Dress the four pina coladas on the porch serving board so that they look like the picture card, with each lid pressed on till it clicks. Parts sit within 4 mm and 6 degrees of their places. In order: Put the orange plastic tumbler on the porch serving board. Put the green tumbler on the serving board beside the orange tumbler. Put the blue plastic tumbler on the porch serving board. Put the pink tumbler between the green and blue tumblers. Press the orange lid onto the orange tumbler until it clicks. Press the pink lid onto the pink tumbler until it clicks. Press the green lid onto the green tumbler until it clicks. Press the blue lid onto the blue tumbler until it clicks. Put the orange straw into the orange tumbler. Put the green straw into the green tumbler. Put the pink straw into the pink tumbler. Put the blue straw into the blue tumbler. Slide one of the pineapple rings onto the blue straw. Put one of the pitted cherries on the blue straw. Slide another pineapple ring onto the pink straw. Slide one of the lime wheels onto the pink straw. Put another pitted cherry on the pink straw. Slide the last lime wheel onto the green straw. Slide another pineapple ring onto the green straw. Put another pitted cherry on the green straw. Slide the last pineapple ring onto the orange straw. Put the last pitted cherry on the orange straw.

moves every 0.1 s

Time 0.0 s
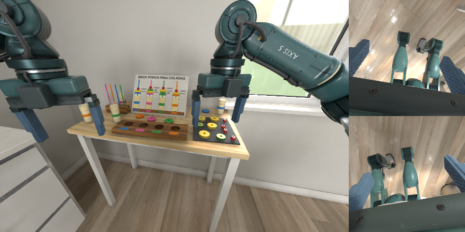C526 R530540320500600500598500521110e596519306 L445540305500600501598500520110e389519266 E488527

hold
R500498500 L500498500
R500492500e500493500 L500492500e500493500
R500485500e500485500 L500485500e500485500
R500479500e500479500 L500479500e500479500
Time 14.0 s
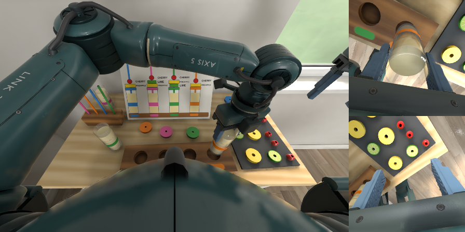C549 R605552309500600500591500458072e636529248 L542579295500600500597500526053e468517308 E500550

hold
hold
L498506499
L497511498
L497514498
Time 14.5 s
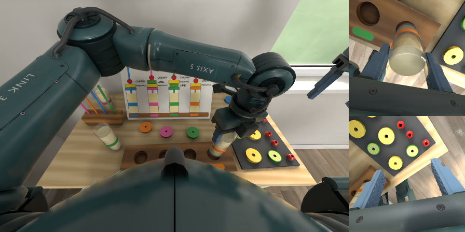C549 R605552309500600500591500458072e636529248 L542582295500600500597500526053e468519308 E500550

L498514499
L498515499
L499514500
L500514500
L500513500
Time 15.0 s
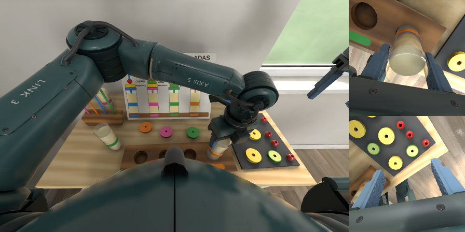C549 R605552309500600500591500458072e636529248 L541590295500600500597500526053e468523309 E500550

L500508500
hold
hold
L500503500500499500519
hold
L500502500500500500500
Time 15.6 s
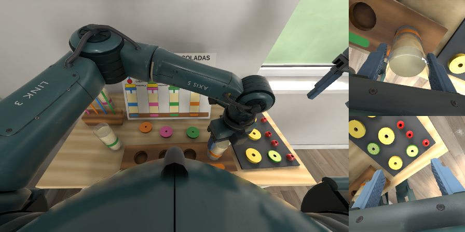C549 R605552309500600500591500458072e636529248 L541592295500600500596500527065e468524309 E500550

hold
hold
hold
L500496500
L500490500
L500479500
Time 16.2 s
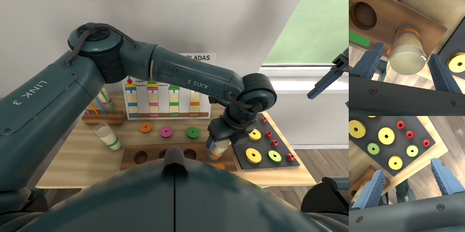C549 R605552309500600500591500458072e636529248 L541590295500600500596500526072e468523309 E500550

L500467500
L493461501
L482462502
L469470504
L457481506e457487504
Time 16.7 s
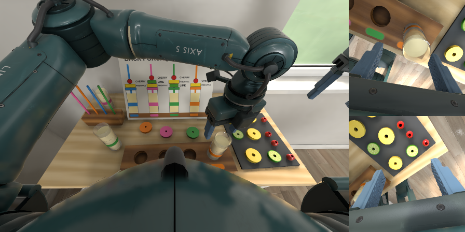C549 R605552309500600500591500458072e636529248 L534572296500600500596500527072e459514309 E500550

L448491506e449492503
L445498506
L445502507
L445504507
L445505507
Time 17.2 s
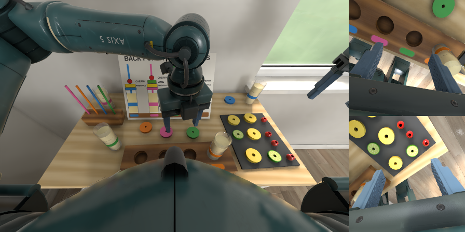C549 R605552309500600500591500458072e636529248 L505570299501600500596499526072e430514309 E500550

L446504506
L445504506e446506480
L445504507e446507475
L445504507e448509470
L445504506
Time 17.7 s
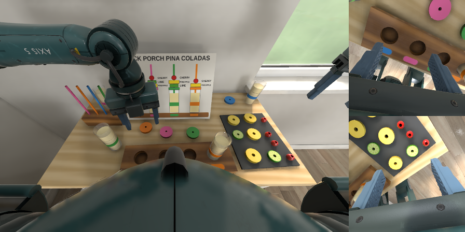C549 R605552309500600500591500458072e636529248 L479572302501600500596499526072e400518297 E500550

L445504506
L445504506
L447504506
L452503506
L461502505
